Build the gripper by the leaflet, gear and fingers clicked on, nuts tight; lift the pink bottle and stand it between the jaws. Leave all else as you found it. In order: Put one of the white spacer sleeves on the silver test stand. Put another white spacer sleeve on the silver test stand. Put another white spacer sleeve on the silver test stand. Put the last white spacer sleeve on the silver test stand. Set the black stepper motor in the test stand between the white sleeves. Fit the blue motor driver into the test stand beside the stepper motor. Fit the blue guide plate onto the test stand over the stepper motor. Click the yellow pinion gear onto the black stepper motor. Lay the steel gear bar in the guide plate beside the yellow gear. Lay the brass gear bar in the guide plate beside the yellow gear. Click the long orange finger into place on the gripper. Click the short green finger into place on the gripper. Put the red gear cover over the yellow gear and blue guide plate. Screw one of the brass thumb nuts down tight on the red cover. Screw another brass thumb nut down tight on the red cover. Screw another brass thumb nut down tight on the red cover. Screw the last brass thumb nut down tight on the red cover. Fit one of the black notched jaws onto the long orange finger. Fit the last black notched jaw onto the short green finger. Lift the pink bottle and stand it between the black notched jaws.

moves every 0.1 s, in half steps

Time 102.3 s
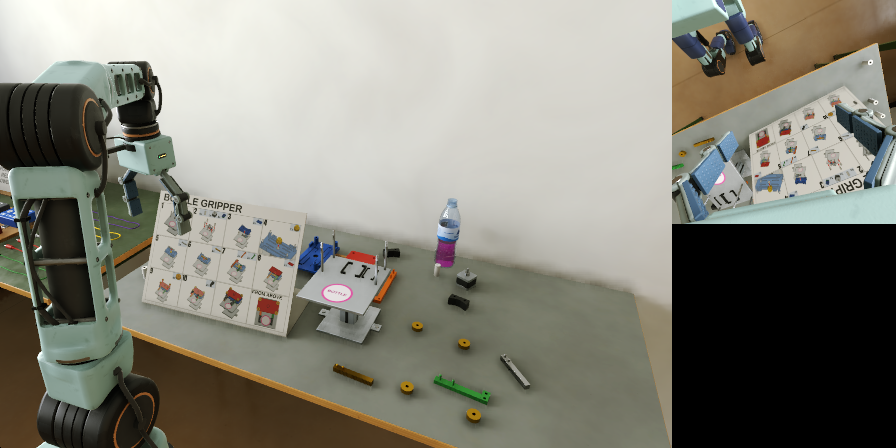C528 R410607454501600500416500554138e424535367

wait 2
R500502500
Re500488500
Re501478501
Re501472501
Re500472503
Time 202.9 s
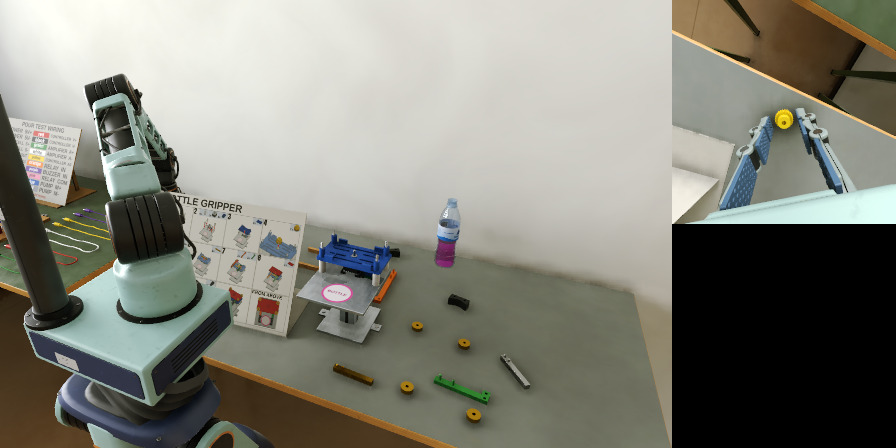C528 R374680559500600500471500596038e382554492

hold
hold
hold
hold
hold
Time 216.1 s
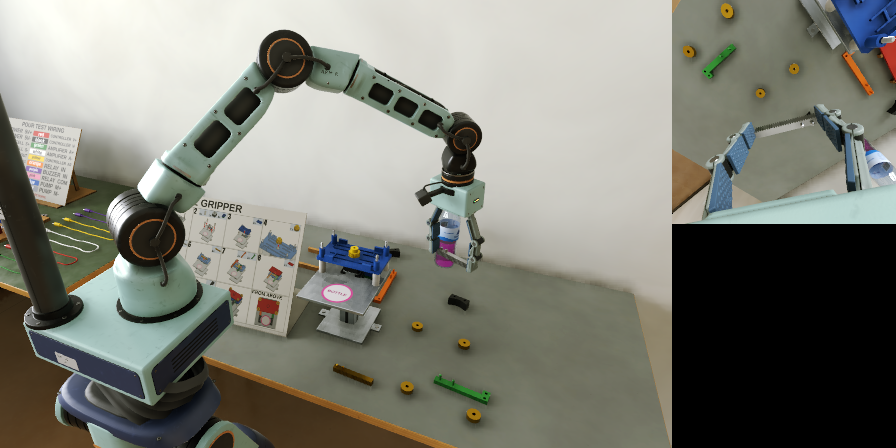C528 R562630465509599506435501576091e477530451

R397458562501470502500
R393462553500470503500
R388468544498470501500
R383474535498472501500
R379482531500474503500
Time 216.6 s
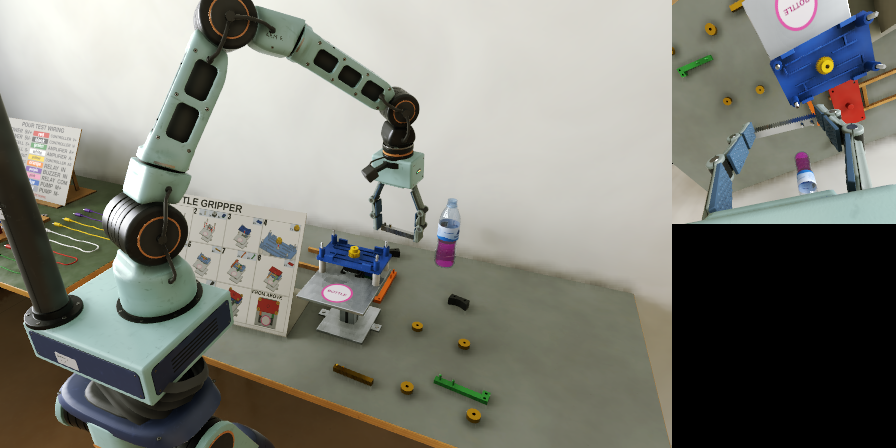C528 R532621478508599508417502556091e455513448

R381492527500476503500
R392518521500478503500
R411542517500482503500
R449552512500490503500
R479546505498494501500e505508521
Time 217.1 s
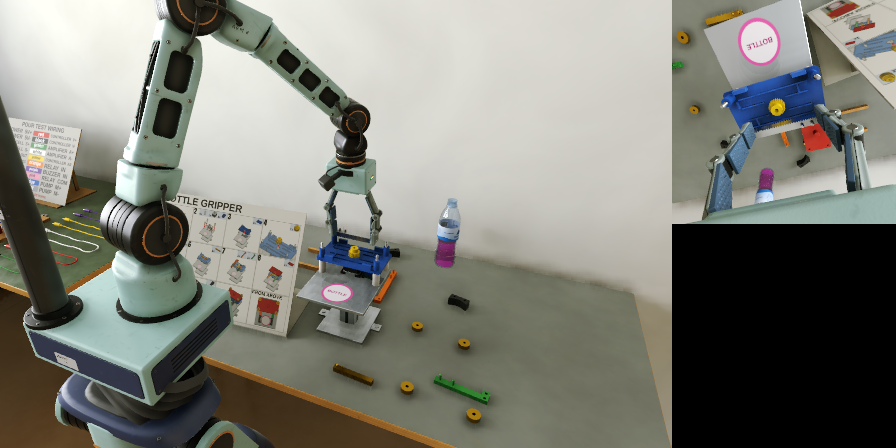C528 R510629482505600508409501542091e443507443

R496528501500498500500
R500510500
hold
hold
R501500502
R502504503
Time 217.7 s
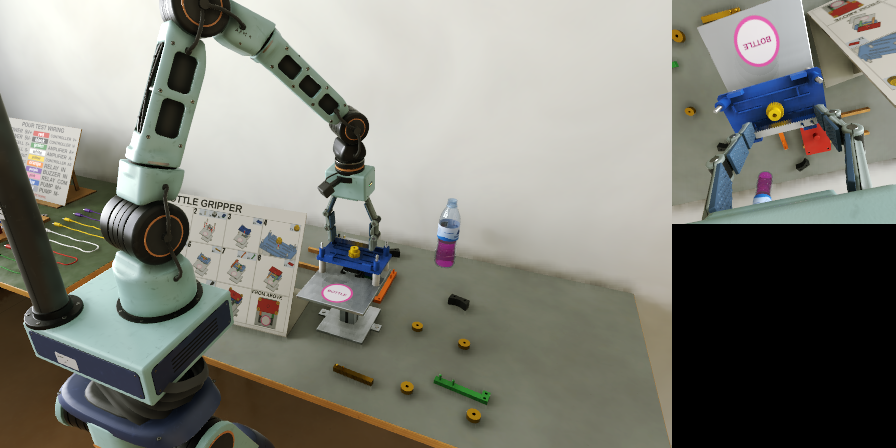C528 R510632483505599508409501542091e444508446

R502508503
R504510502
R502510499
R498508497
R496508495
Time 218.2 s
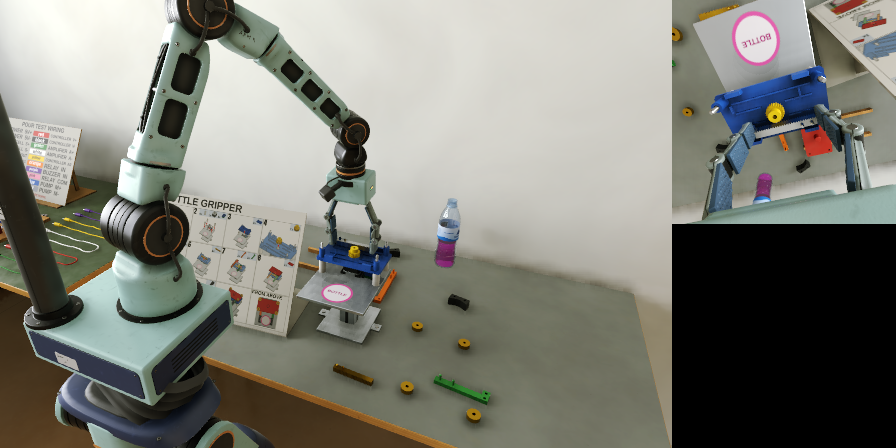C528 R510635483505600508409501542091e445509447

R499508498
R502508499501500502500
R500510500
R500498500499500498500
hold
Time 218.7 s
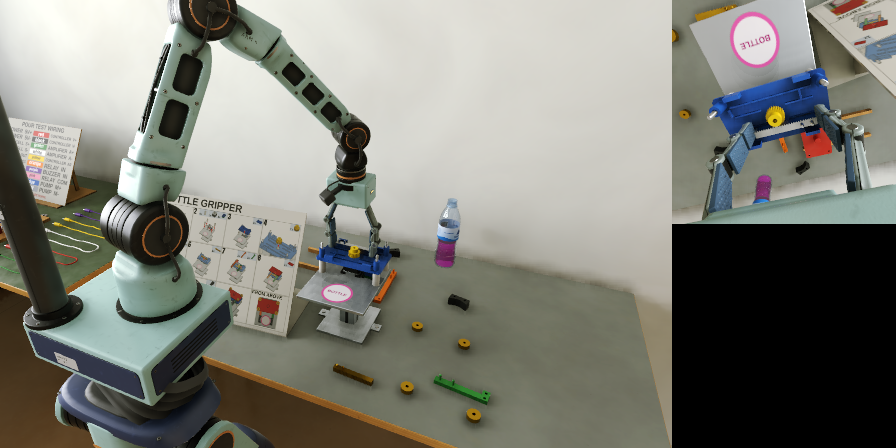C528 R510636482504599510409500542091e446509447

hold
hold
hold
hold
R499502498
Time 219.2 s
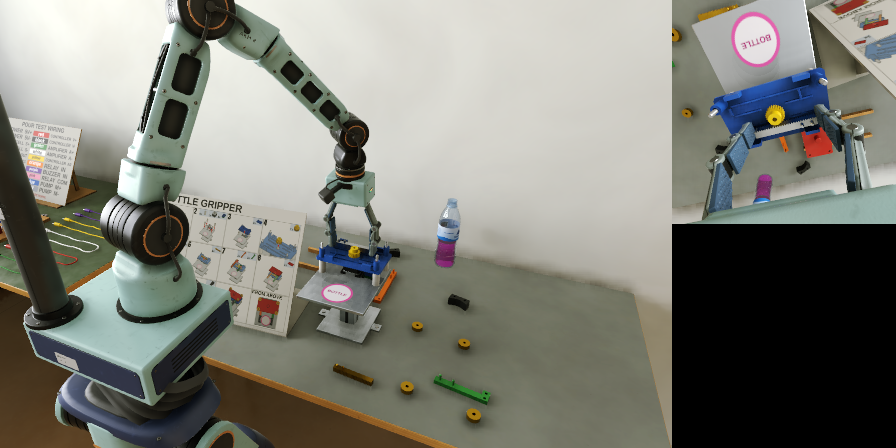C528 R510635483505599509409501542091e445509447

R499504498
R499504498
R498502497
hold
hold
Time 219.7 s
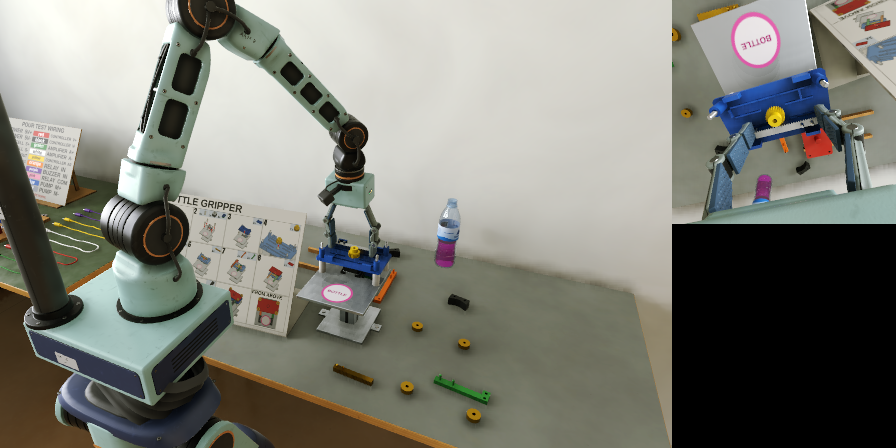C528 R510636482506599509409501541091e446509447

R500500500
R501500502
hold
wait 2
R500500500
R500504500
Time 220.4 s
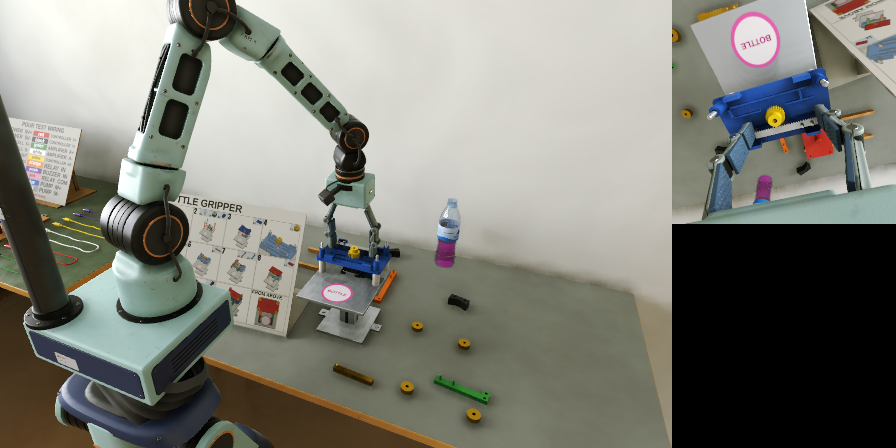C528 R510636482505599509409501542091e446510447

R500506500
R500500500
hold
hold
hold
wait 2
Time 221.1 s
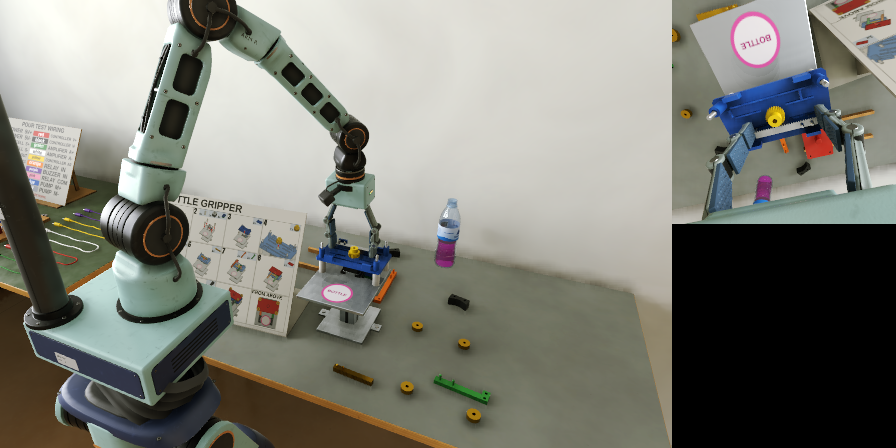C528 R510637482505599509409501542091e446510447

R500500500500500500510
R500500500500500500508
hold
hold
hold
hold
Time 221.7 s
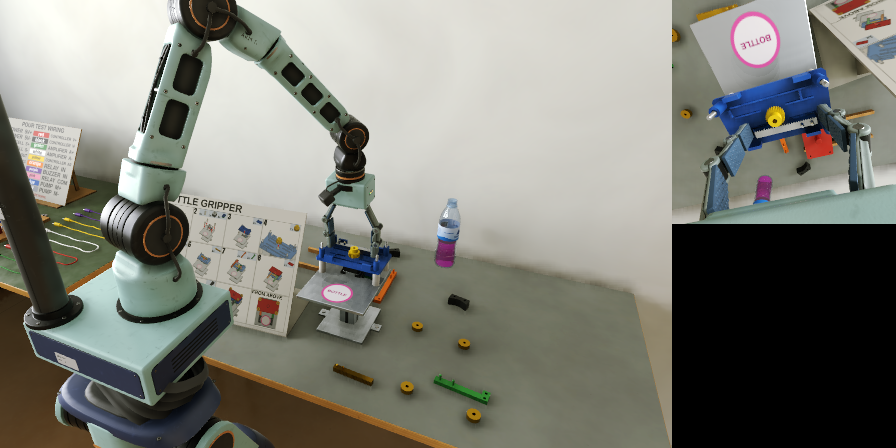C528 R510637482505599509409501542099e446510447

R500482500
R500462497
R499440481
R498432460498502501513
R498456425497502502500
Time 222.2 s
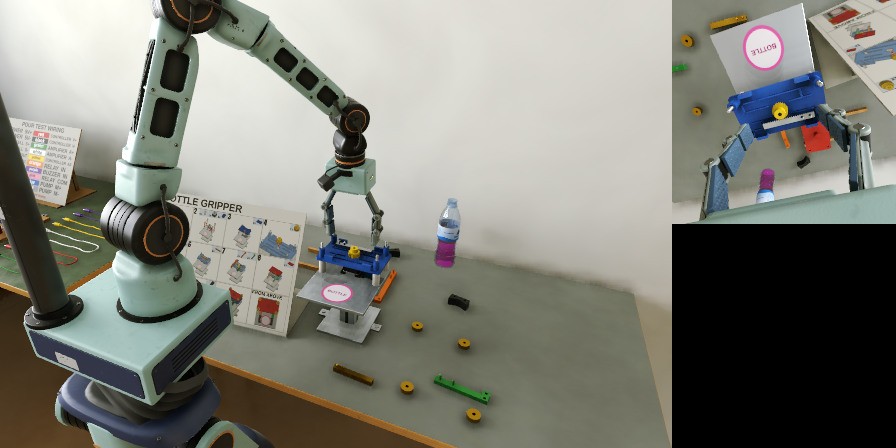C528 R510625478505600508409501542102e440506440

R497496401495502504500
R496530389495502504500
R496546392495504504500
R497558396495504504500
R497564404494504502500
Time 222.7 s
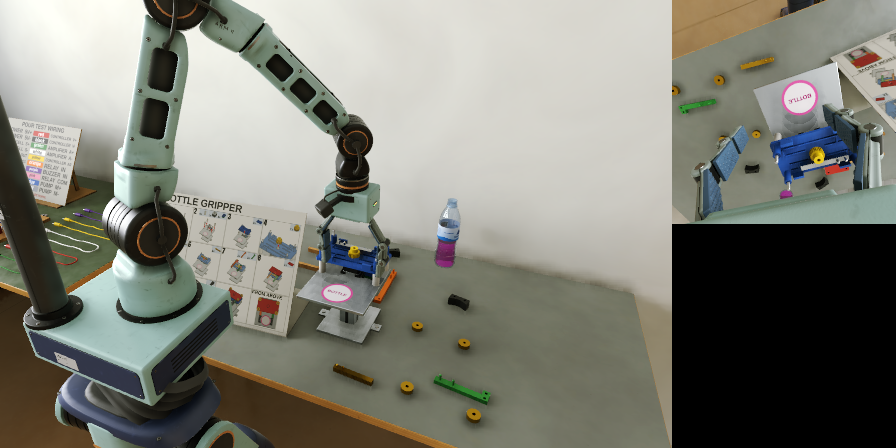C528 R509632450503600505410500544112e442505434

R496574409494504502500
R496582419
R497594431496502501500
R499600444494504502500
R499600464
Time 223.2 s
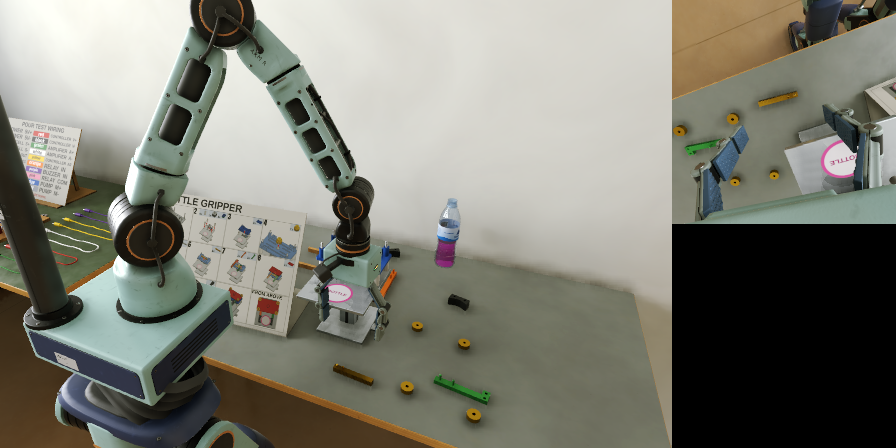C528 R508656430500600501412500547112e460512436

R499594478497502500500
R497572490
R499548498
R501522502500500500500
hold
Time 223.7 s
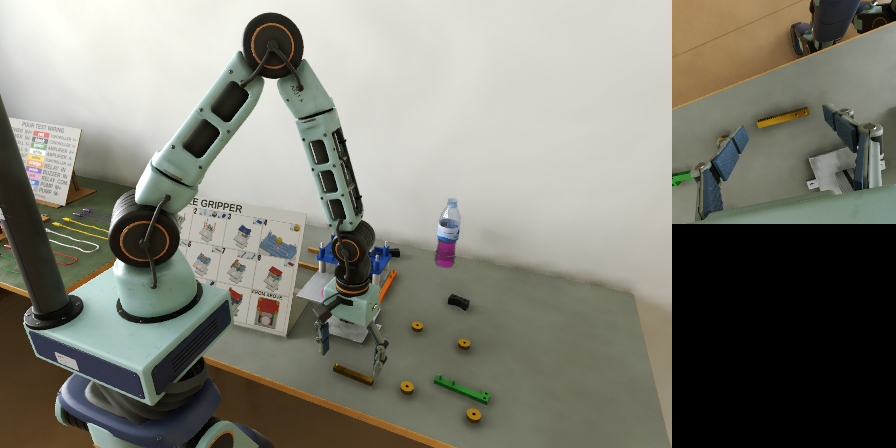C528 R508673427500600500412500548112e475522435

R500500500
hold
R500502500
R500510497
R502520496
R502532496500498500500
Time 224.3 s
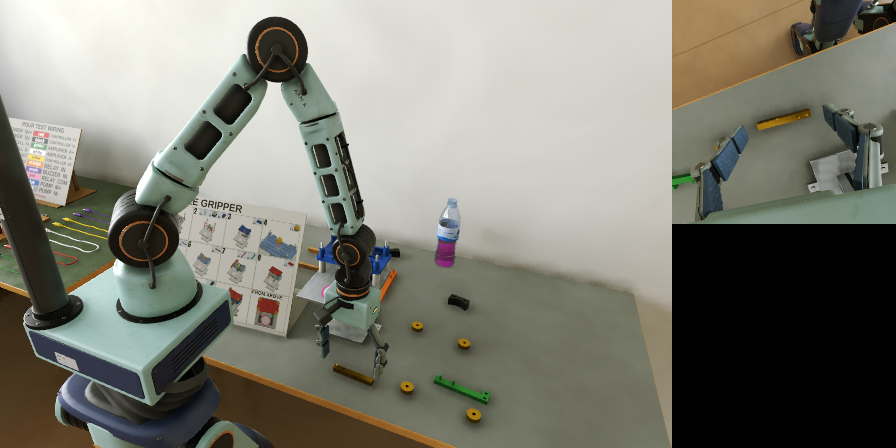C528 R508675426500600500412500547112e477523434

R503536498
R502530499
R500520500
hold
hold
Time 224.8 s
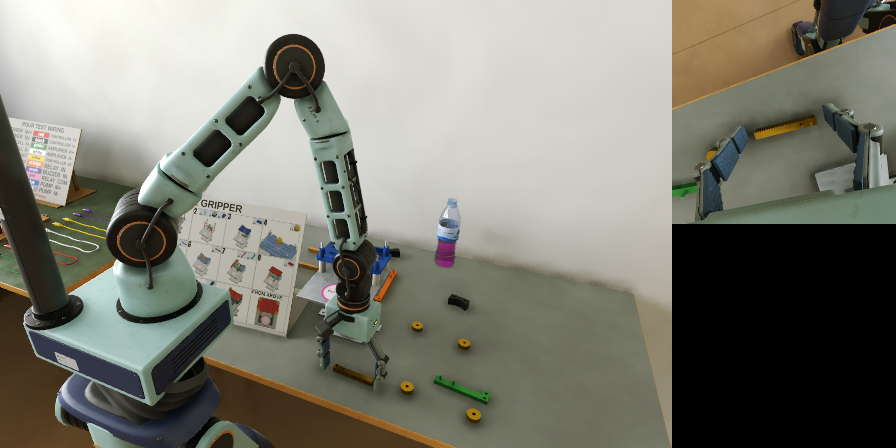C528 R508682426500600500412500547112e483528433

R500500500
R500500500500500500468
hold
R500500500
hold
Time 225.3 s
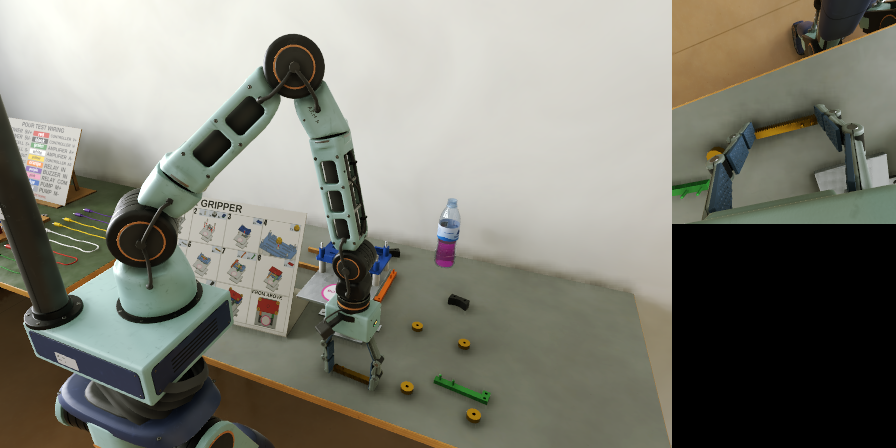C528 R508682426500600500412500547091e483528433

hold
hold
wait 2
R500480500
R500456500
R500426500
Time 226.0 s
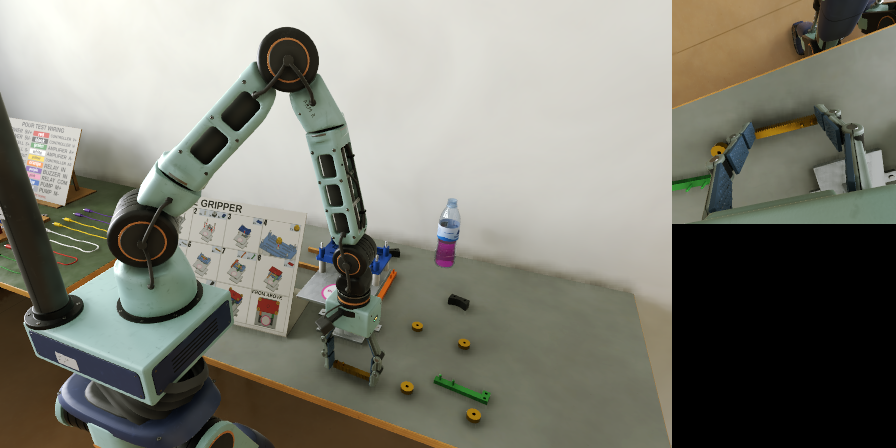C528 R508679426500600500412500547091e479525433

R500404500e418440522
R500386500e404438517
R500380503
R500382503498512501500
R502394506498526501500
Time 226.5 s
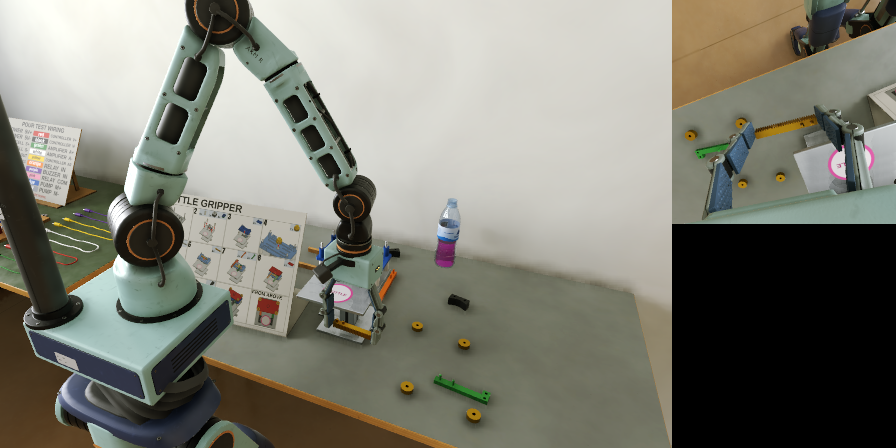C528 R508648426500600500413500550091e454509435

R503414518498548501500
R503434528500566503500
R503450535501572502500
R504460539500574500500
R504468539500574500500
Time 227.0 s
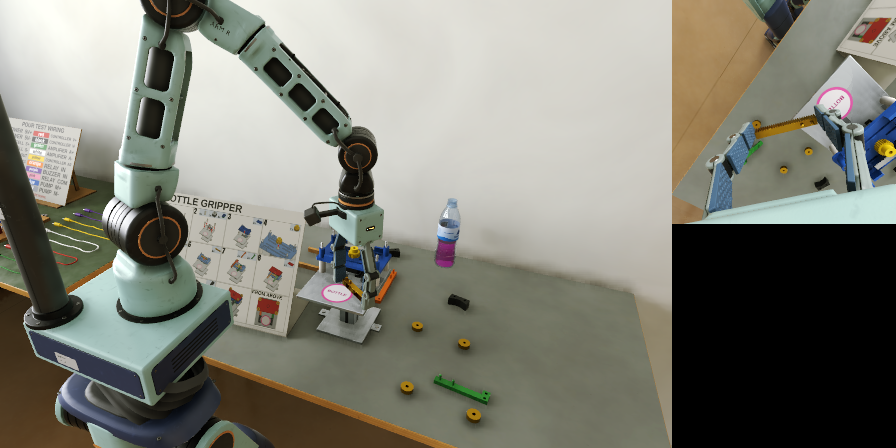C528 R509630434500600500455500589091e441504433

R504470539501574502500
R505474541501576502500
R505476541500574500500
R503478542500574500500
R502480540500574500500
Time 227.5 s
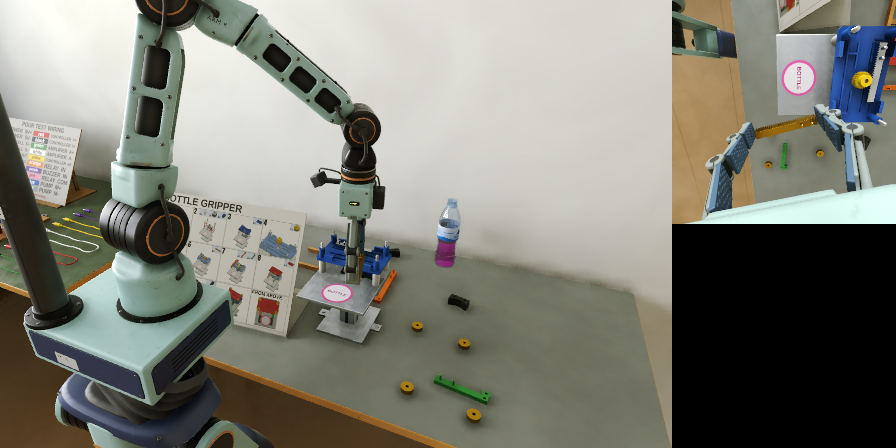C528 R510623445500600500523500597091e438504436

R502482540500574500500
R503482542500574500500
R503482542500576500500e493506527
R504484544501574502500
R503486545500572500500
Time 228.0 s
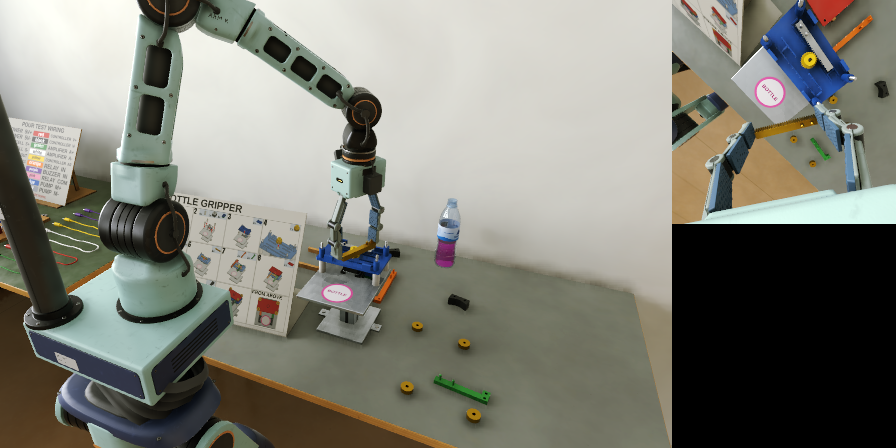C528 R510619455500600500576500565091e436505442

R504486546500574500500
R503488549502574499500
R505494551500574500500
R504504554500574500500
R506518553500572500500
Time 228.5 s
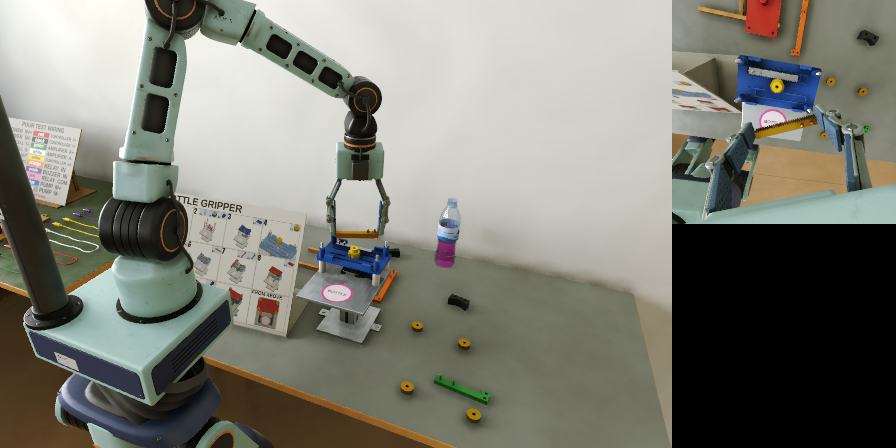C528 R512617470500600500600500494091e434509453

R502542538500562500500
R502564520502548499500
R500564507502526499500
R500548500
R499526498500502500500
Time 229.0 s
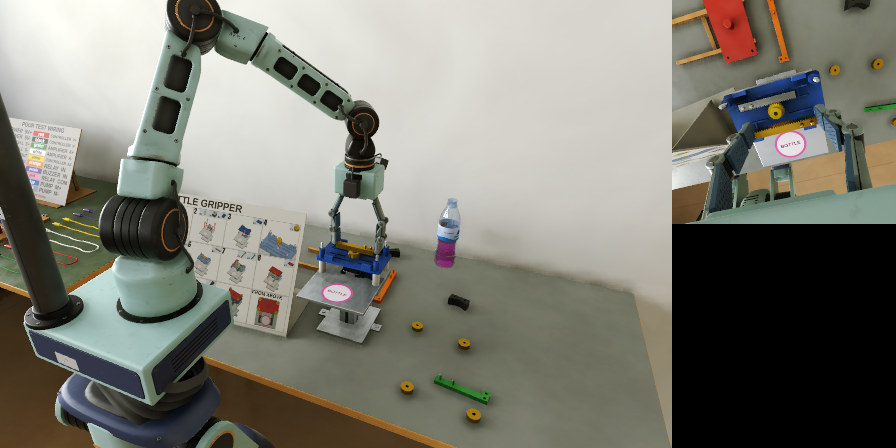C528 R512629475500600500591500459091e437515464

hold
hold
R500498500
hold
R499502498
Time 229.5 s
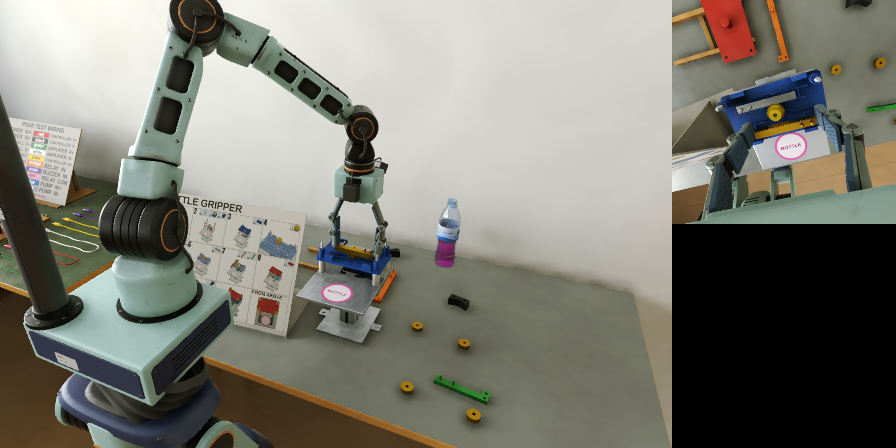C528 R512632475500600500591500459091e438516465

R498504497499500498500
R498508497
R499508498
R501510502
R502508503
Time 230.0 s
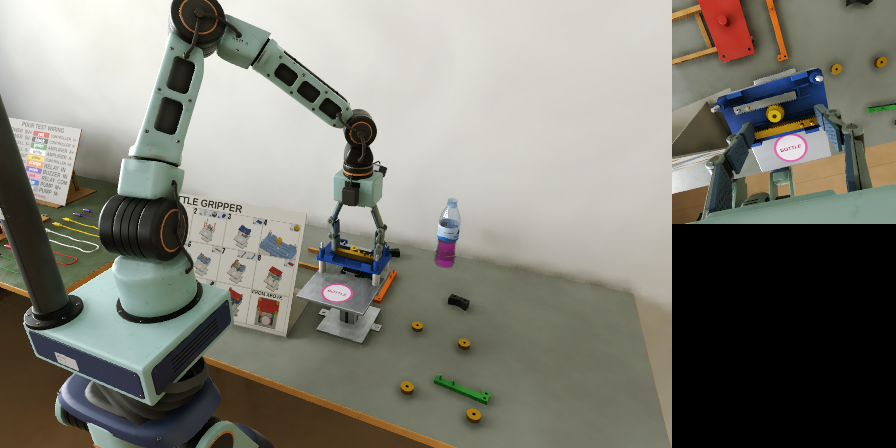C528 R512634475501600500591499459091e438516466

R502508503
R500508500
R500508500
R500510500
R500508500
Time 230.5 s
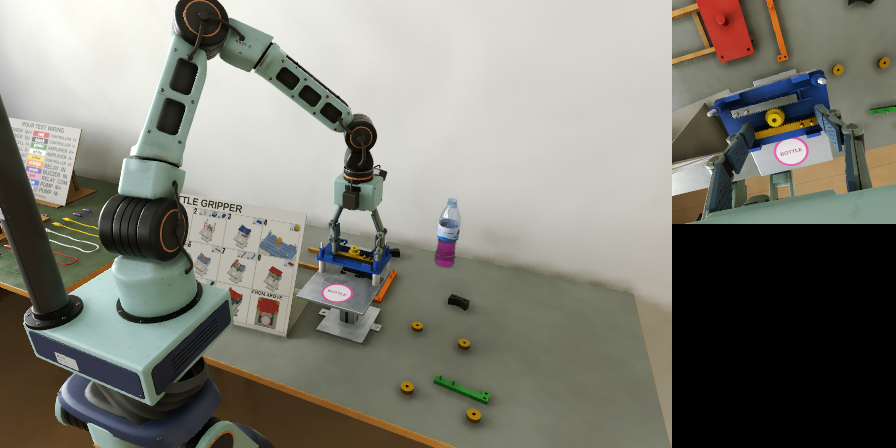C528 R512636475501600500591499459091e439517467

hold
R500500500
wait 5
R500500500500500500510
R500500500500500500508
hold
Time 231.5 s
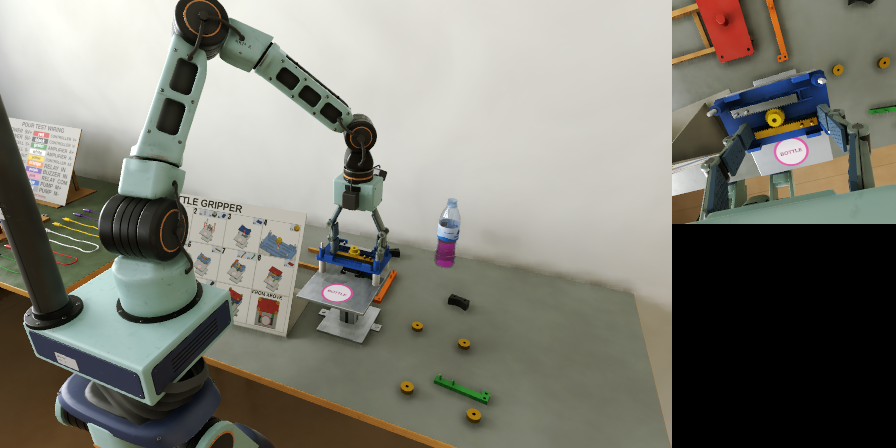C528 R512636475501600500591499459099e439517467

hold
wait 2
R500480500
R502460503498500501460
R513438518495500504460
R528430539491500504460
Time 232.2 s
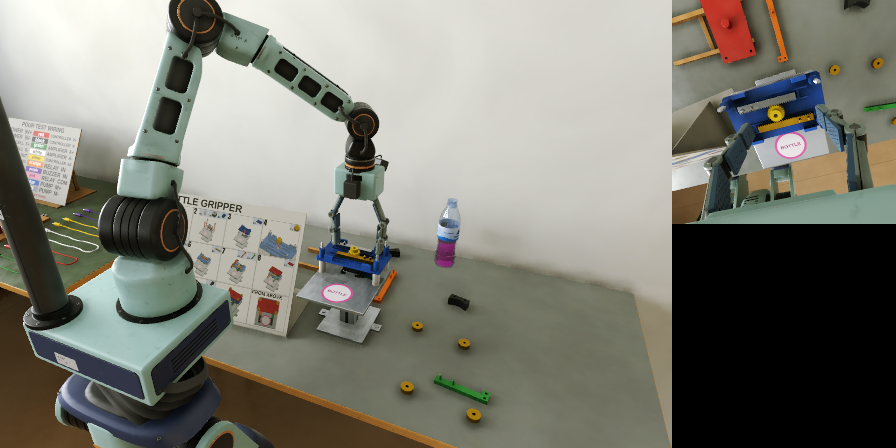C528 R513628477500600498591499458089e437516466

R548448564487500507460
R564484582484498509460
R564534582483498510465
R552572569483500507500
R537600547483500507500
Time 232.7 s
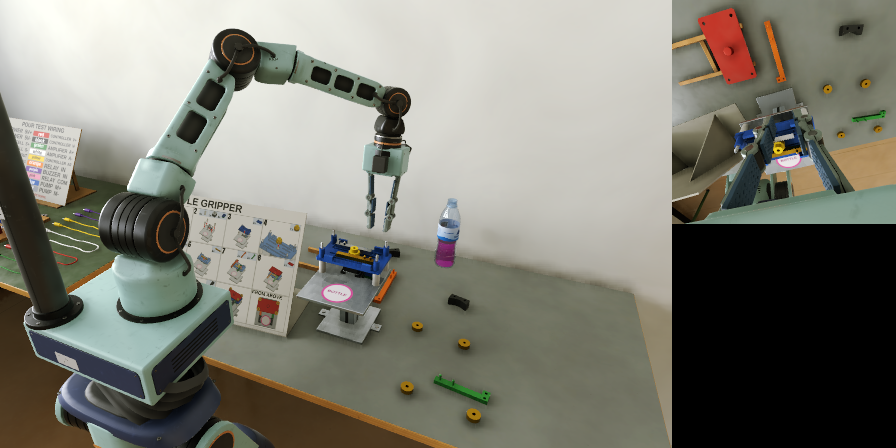C528 R528628496493598483591499459028e451536482

R522616531484500509500
R513626515486500508500
R506624505486498505500
R501618502489498505500
R500606500491500504500
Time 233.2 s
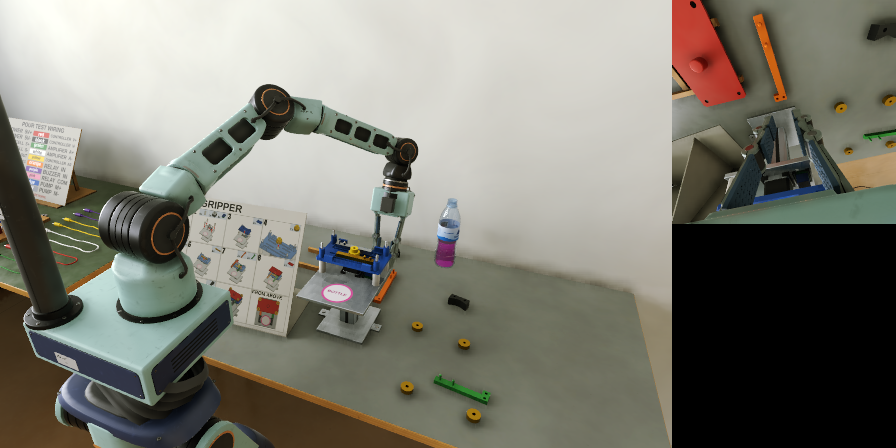C528 R531660500486594469592500460028e464563491

R500580500
R500552500500500500500
R500526500
hold
hold
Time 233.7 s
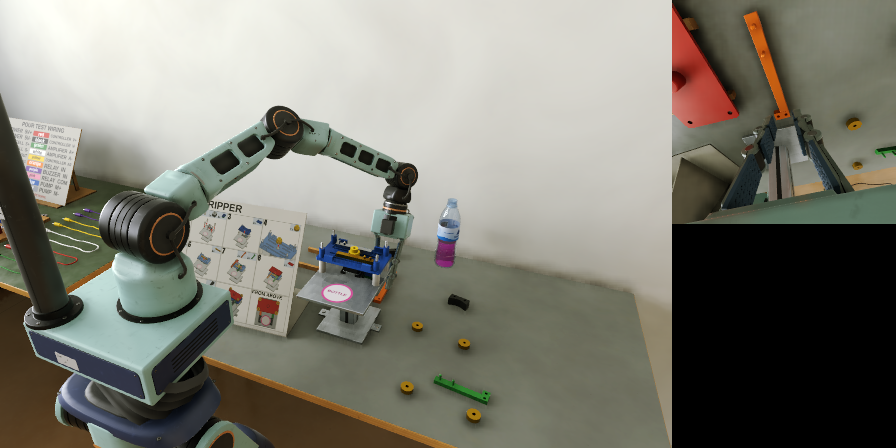C528 R531673500485593467591500460028e467572492

hold
R500518497
R501536494500498500500
R501540494
R500532497
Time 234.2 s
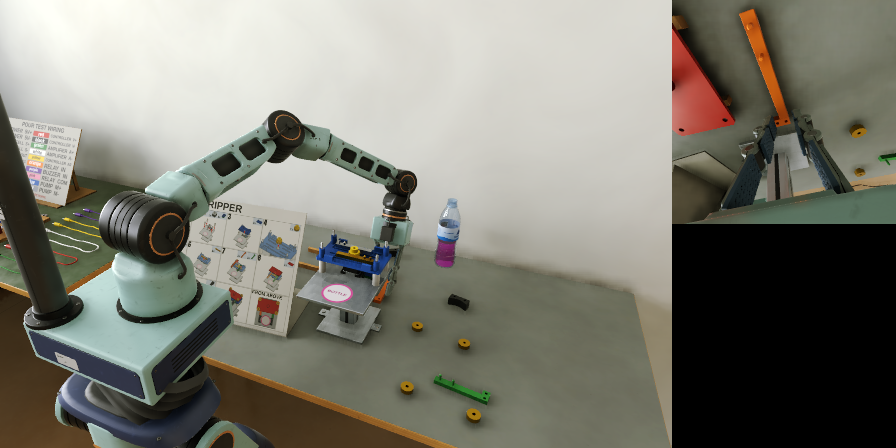C528 R531678499486593467592500460028e468575492

R500518500
hold
hold
R498502501500500500472
hold
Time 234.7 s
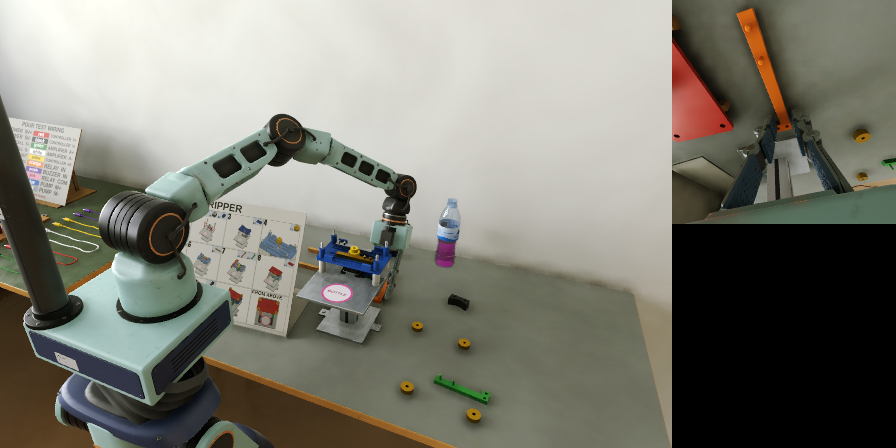C528 R531681499485593467592500460021e468576492

R500502500
hold
hold
hold
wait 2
R500482500500496500500
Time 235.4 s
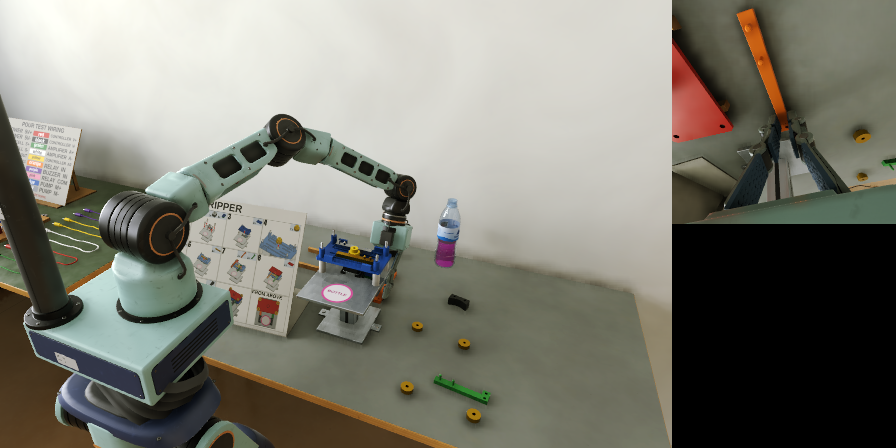C528 R531681499486593467592500461013e468576492

R500458500500490500500
R500430500500468500500
R502416499500446500500
R502412499499434498500e439424507
R502414499499426498500
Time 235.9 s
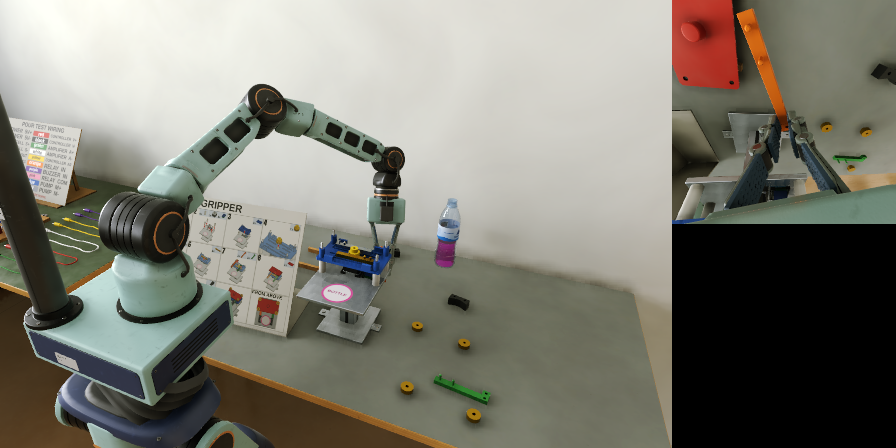C528 R531661499501593465600500503013e459561494

R501418502498424501500
R501424502498426501500
R503430500498426501500
R501430502500426500500
R500430500500426500500
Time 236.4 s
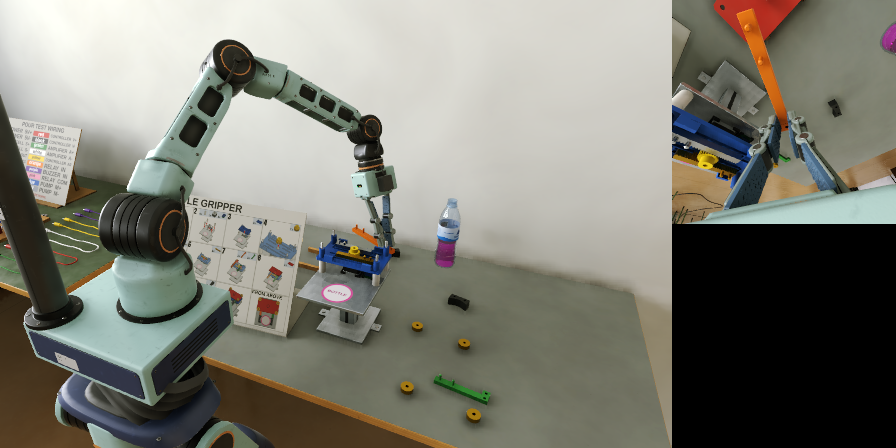C528 R532640499524593473574500567013e445538487

R498432501500426500500
R497434500500426500500
R493436497498426501500
R488434494498426501500
R481438491500428500500
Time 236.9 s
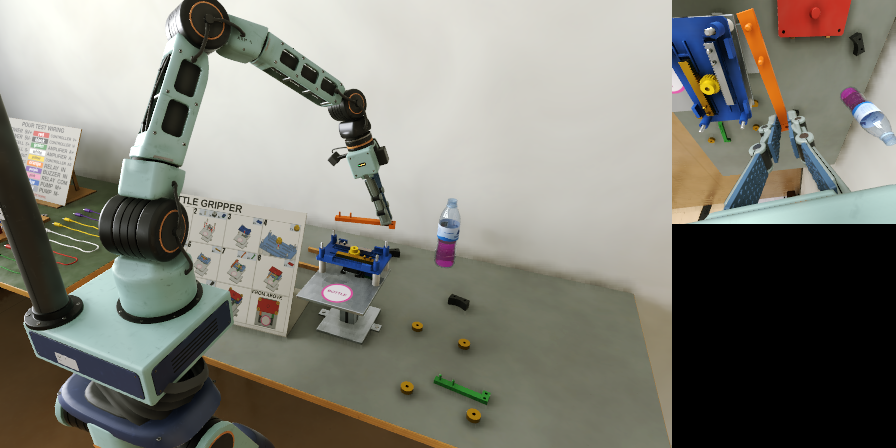C528 R530623499536593494513501599013e438517467

R471444487501426502500
R462454481501426502500
R450476475500424500500
R439498470498426501500
R435518468500426503500
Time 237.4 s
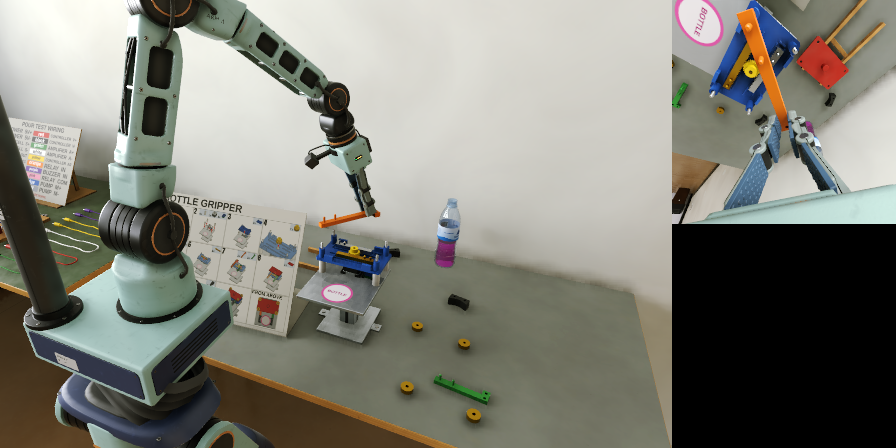C528 R518615493532593516452501588013e434504439

R434530466500426503500
R433538465500428500500
R433538465500436500500
R450536475500456500500
R472532485498476501500
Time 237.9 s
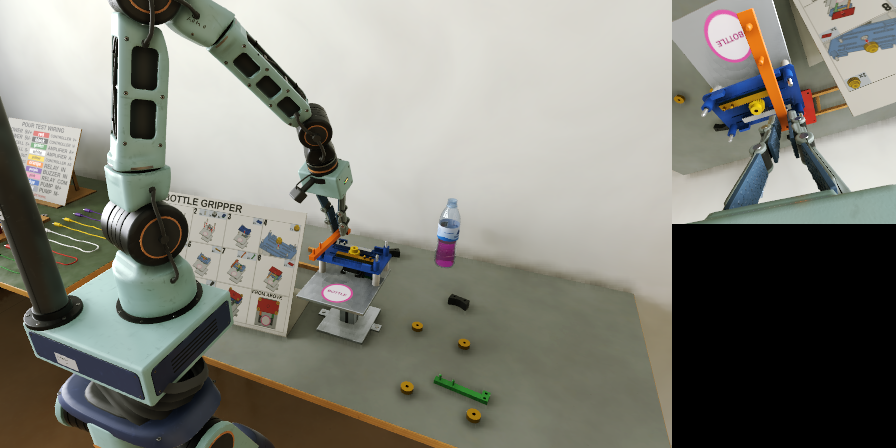C528 R501625484518593532411501545013e431502428

R488522494498488501500
R496508498
hold
hold
hold
R501504502
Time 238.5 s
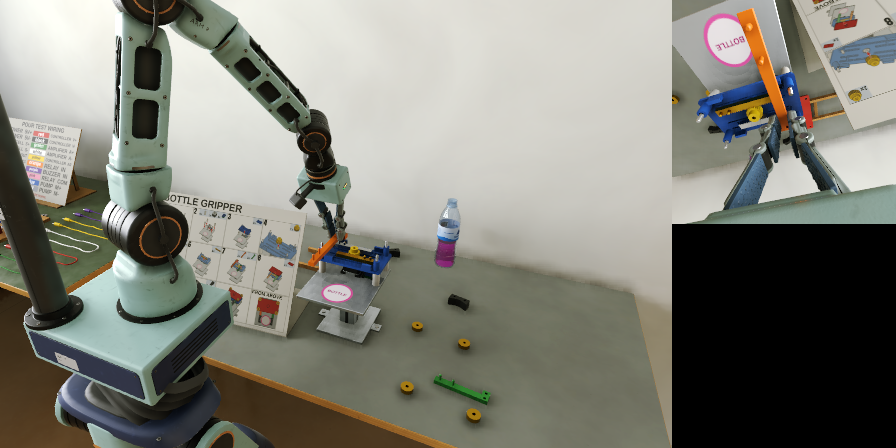C528 R500627483516593532409501542013e432502429

R501508502
R503512500
R503512500
R501510502
R500510500
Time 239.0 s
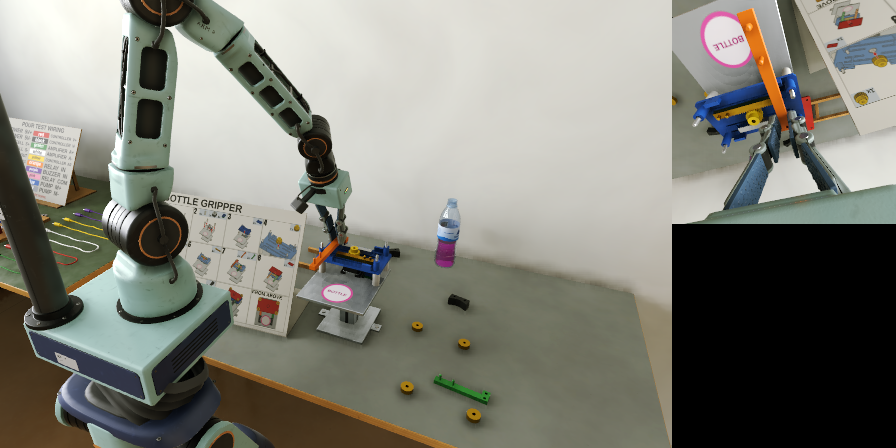C528 R500630484516593532409501542013e434503431

R499510498
R500510500
R500506500
hold
hold
hold
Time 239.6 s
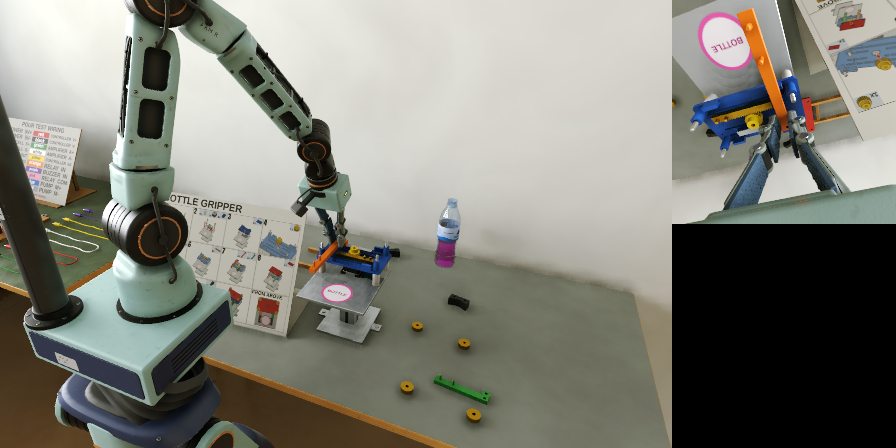C528 R500632484516593532409501542013e436503432

R500508500
R500514500
R499518498
R500522500
hold
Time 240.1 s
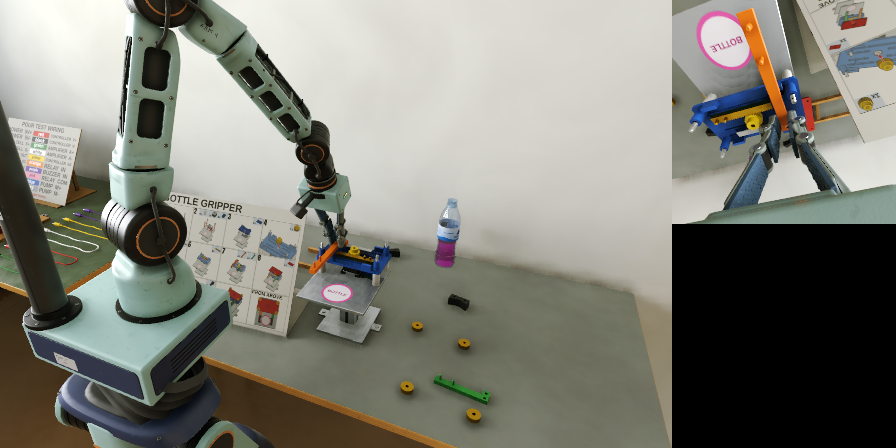C528 R500632484517593533409501542013e436503432

hold
hold
R500508500
R500498500498500501510
R500496500498500501508
hold
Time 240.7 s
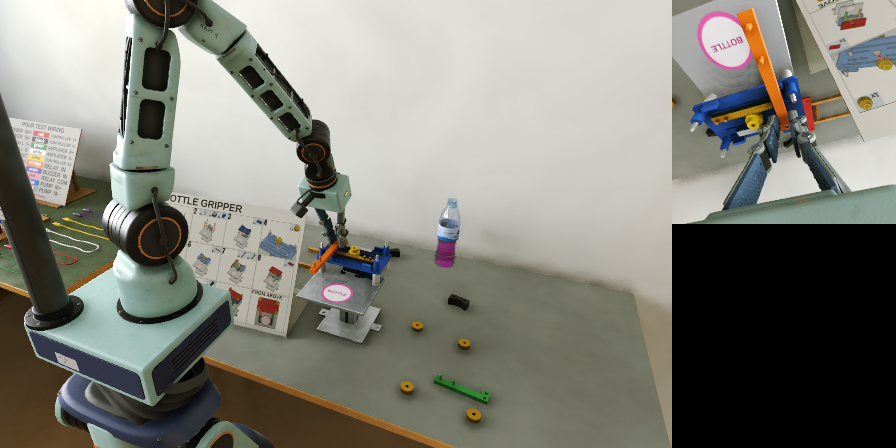C528 R500632484516593533409501542020e435503432

hold
hold
hold
R500480500
R502456496498504501500
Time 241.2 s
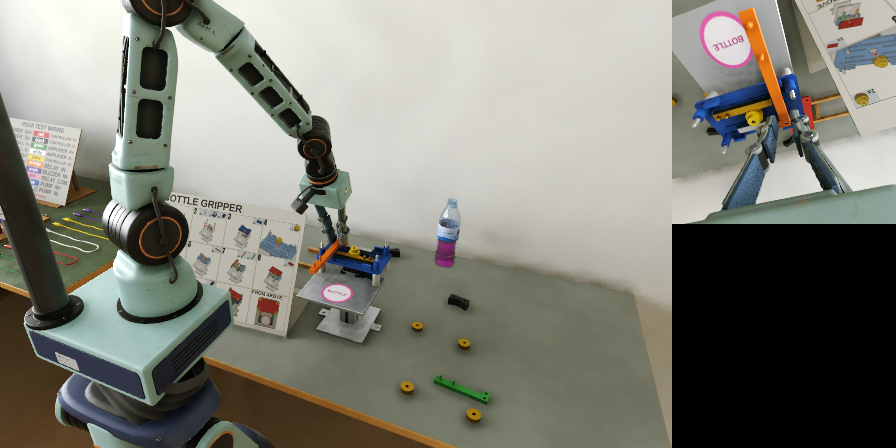C528 R500629484516593532410501543021e434503431

R510432483497514502500
R520420463495524504525
R538436433494532505500
R554464407494538505500
R562492394492544506500
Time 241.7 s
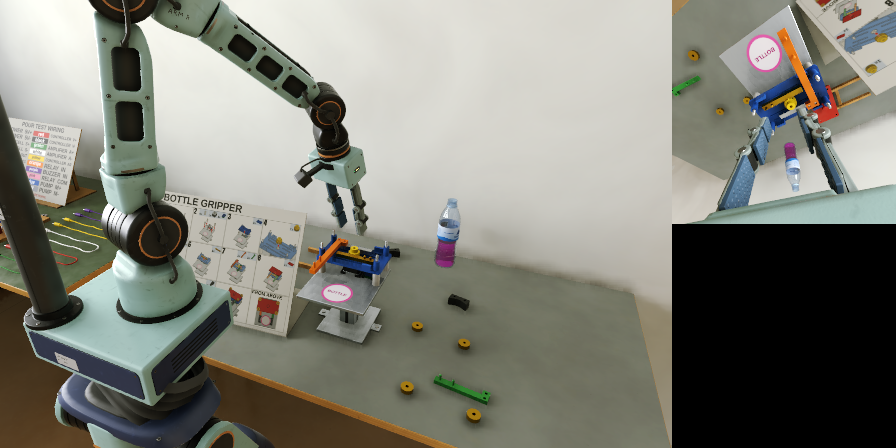C528 R510614467520595523424501566046e426501421

R560510392493546507500
R564526397491548509500
R569538401491550509500
R575548409493552510500
R578554417495554511500
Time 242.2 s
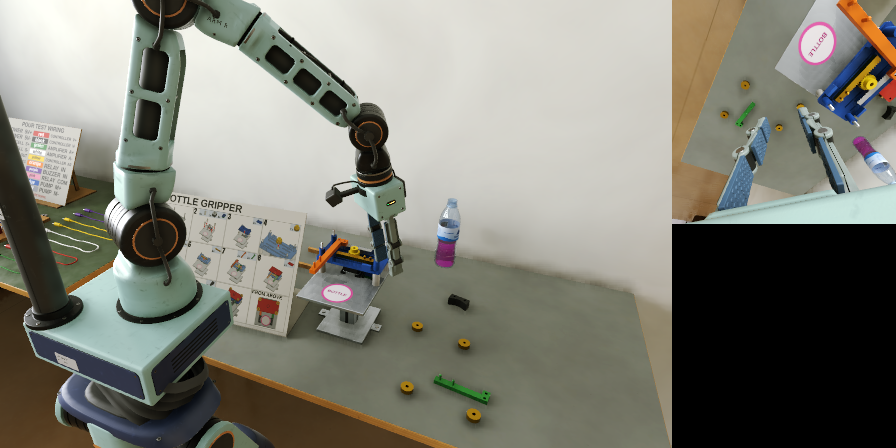C528 R528623441518598508462500592046e440504429

R579562425495554511500
R582568433495554511500
R584574442497552510500
R584576452499550508500
R584580456500550507500
